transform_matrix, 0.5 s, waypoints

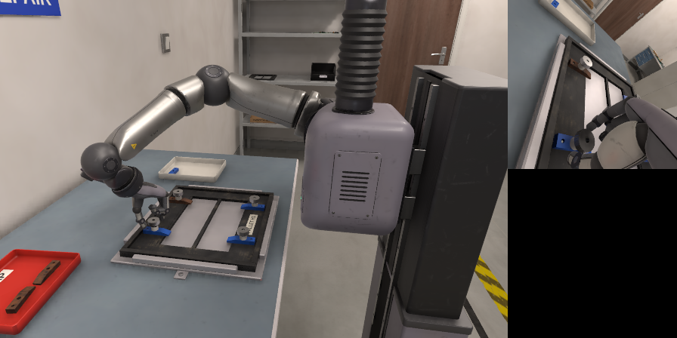R 458 -34 43, 1 1 -100, -53 -85 -1, 20, tips 13 16 104, 13 62 106, 6 36 62, -9 34 55. Base. Camera 124 589 458, 15 -91 -40, -99 -16 0
matrix: 0.846 -0.534 0.006 0.458 -0.534 -0.845 0.005 -0.034 0.003 -0.008 -1.000 0.043; gripper: 0.020; thumb: 0.013 0.016 0.104; index: 0.013 0.062 0.106; middle: 0.006 0.036 0.062; ring: -0.009 0.034 0.055
base: 0.000 0.000 0.000

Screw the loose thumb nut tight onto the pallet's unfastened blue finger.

matrix: 0.805 0.593 -0.006 0.458 0.593 -0.805 0.003 -0.034 -0.003 -0.006 -1.000 0.043; index: 0.013 0.063 0.106; middle: 0.005 0.036 0.062
